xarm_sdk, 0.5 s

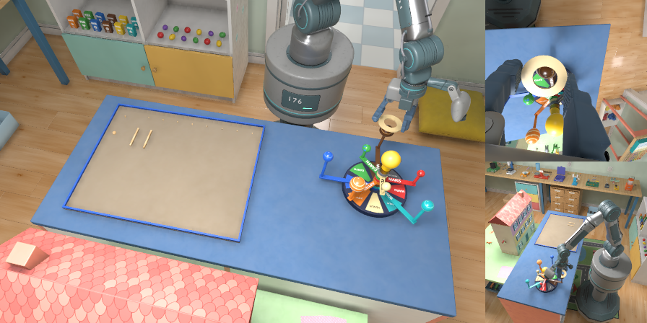R 390 316 188, 7 17 -98, 34 92 18, 70. Base. Camera 1154 13 1009, -54 -14 -83, -22 97 -1
arm.set_servo_cartesian([390.5, 315.8, 187.9, 169.5, 0.3, 159.9])
arm.set_gripper_position(658)
base.move(0.0, 0.0, 0.0)

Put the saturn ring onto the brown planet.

arm.set_servo_cartesian([390.4, 317.9, 182.1, 169.1, -0.6, 159.9])
arm.set_gripper_position(603)
base.move(-0.1, 0.2, 0.0)
